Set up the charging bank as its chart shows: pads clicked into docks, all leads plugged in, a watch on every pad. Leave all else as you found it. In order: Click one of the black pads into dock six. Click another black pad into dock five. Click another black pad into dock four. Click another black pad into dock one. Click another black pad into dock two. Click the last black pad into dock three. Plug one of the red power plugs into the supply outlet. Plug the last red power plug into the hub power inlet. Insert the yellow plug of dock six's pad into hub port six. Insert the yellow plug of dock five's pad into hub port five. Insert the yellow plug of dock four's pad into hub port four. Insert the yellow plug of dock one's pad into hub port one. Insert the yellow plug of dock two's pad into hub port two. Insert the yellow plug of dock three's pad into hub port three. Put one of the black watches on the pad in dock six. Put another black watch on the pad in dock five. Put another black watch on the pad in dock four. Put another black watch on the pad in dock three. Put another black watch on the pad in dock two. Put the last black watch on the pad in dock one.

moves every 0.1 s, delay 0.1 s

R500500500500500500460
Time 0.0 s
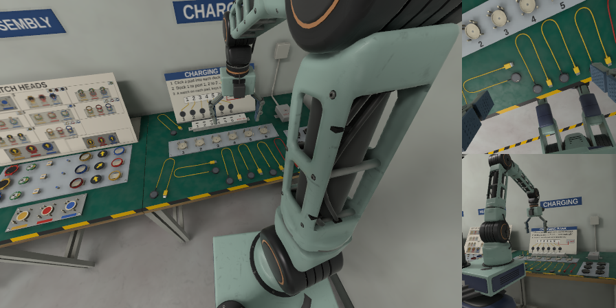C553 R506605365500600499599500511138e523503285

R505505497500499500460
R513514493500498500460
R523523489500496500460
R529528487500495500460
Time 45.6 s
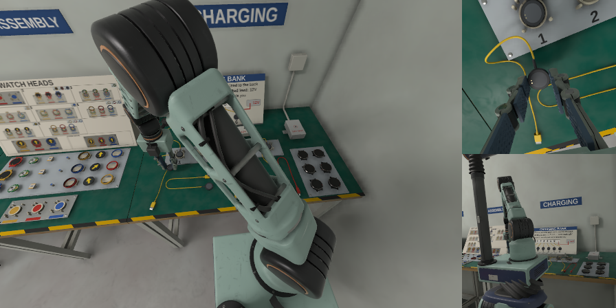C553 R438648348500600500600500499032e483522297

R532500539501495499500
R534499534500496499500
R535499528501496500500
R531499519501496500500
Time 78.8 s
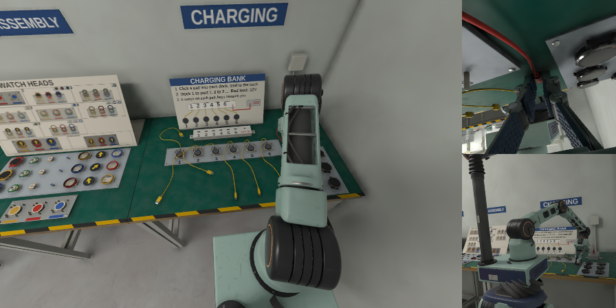C553 R567658362498564423600500497011e546565346

hold
hold
hold
hold
R498489502504500500500
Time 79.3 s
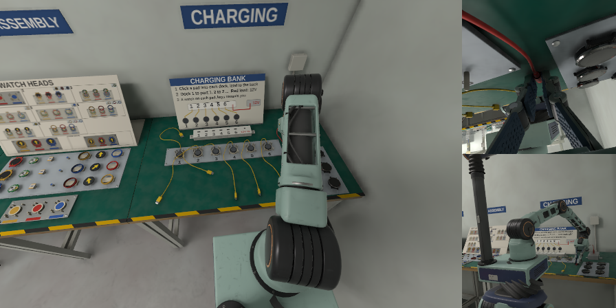C553 R567658362497564423600500497010e546565346

R494477505509500501500
R488466510515499501500
R482464516520499502500
R477470521524499503500
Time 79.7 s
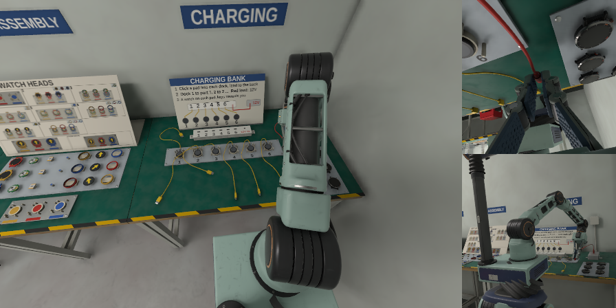C553 R563647365497576435600502498010e544551341

R474478524527499503500
R472487526528499502500
R470492527528499502500
R469494528529499503500
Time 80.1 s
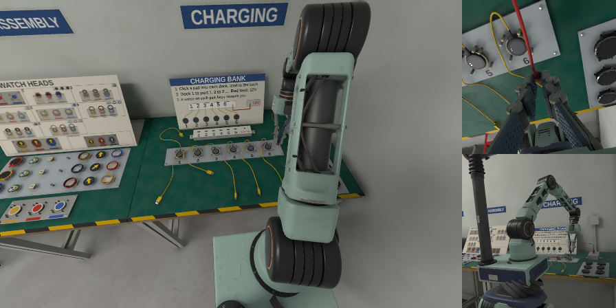C553 R552639376495595471600505501010e539528326

R469495529529499502500
R468496530529498501500
R466498531529498501500
R465499531529499501500
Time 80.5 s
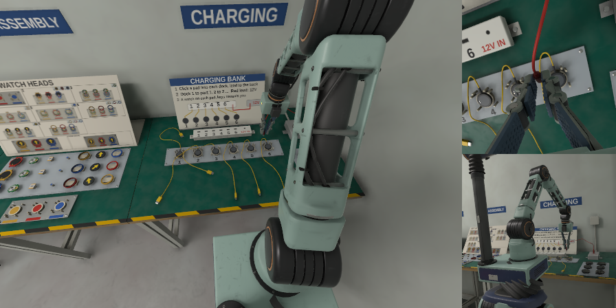C553 R537638388493599513600506506010e535515312

R465501531529499501500
R467504529527498500500
R473508525525499500500
R482514517518499500500
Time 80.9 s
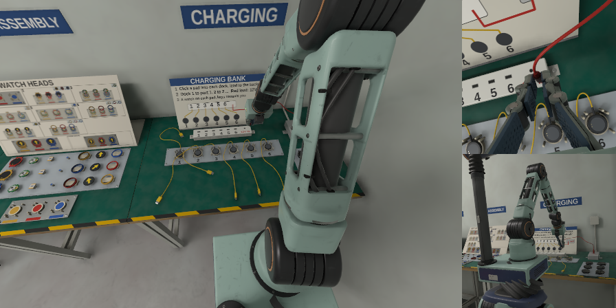C553 R523639401493585552599502510010e533512307

R491516508511499501500
R496511503505499501500
R499504501
hold
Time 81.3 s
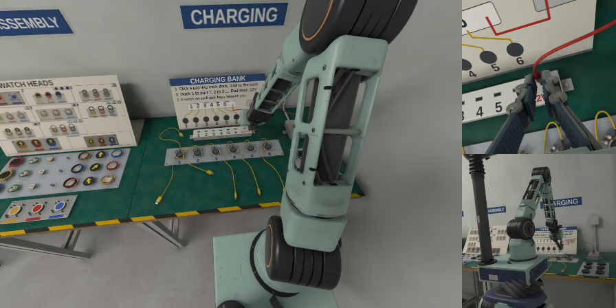C553 R519644404492577564599501511010e537517313

hold
hold
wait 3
R500507500
R500512501
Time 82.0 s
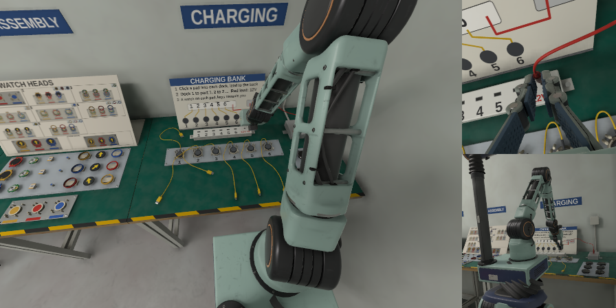C553 R519644405492577564599501511010e537517313

R500512501
R500508500
R500505500
R500505500
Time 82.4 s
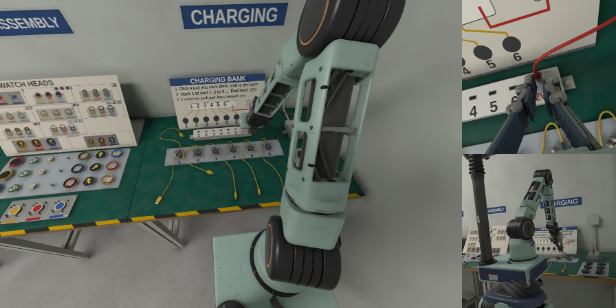C553 R519649405492577563599501511010e538519317

R500505499
R500506500
R500509499
R500512498
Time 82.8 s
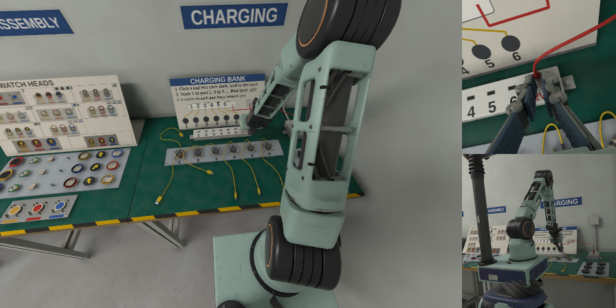C553 R519649405492576564599501511010e538520318

R500514498
R500516497
R500513497
R500512497
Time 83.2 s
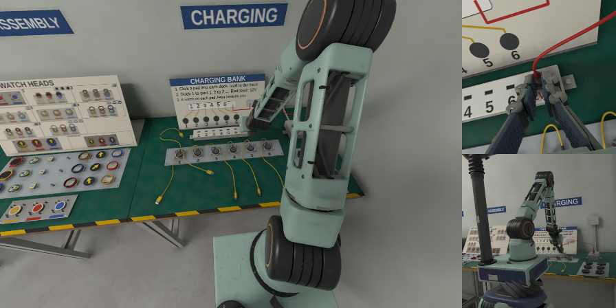C553 R519651405492575566599501511010e539522320

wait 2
R500507498
R500503499496500500512
R500502499
R500500500
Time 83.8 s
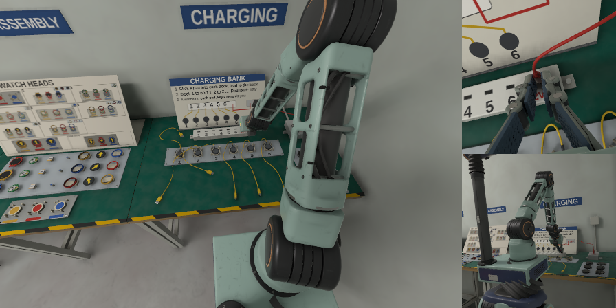C553 R519652405492576564599501511013e539522319

hold
hold
hold
R501490494
